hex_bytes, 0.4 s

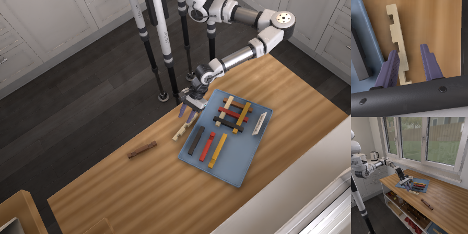R -94 1047 536, -44 79 -42, -77 -8 64, 34. Base. Camera 1092, -11 88 46, 99 13 0

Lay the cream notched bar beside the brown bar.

8BC7A58A187A4B8810B0B800800800
